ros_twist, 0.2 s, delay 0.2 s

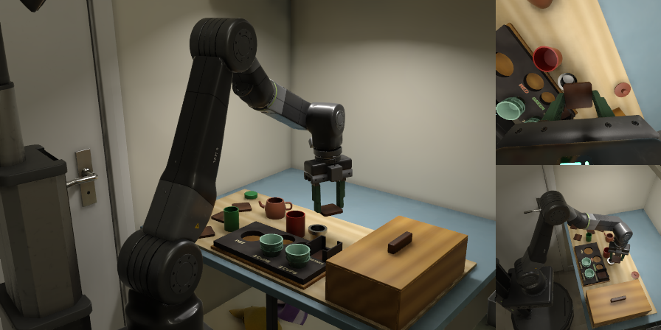R 577 75 110, 2 -3 -100, 96 -29 3, 53. Base. Camera -339 -805 641, 57 76 -32, 79 -61 -3

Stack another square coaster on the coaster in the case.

twist: {linear: {x: -0.129, y: -0.114, z: 0.001}, angular: {x: -0.05, y: -0.04, z: 0.67}}
gripper: {position: 0.047}
cmd_vel: {linear: {x: 0.000, y: 0.000}, angular: {z: 0.00}}
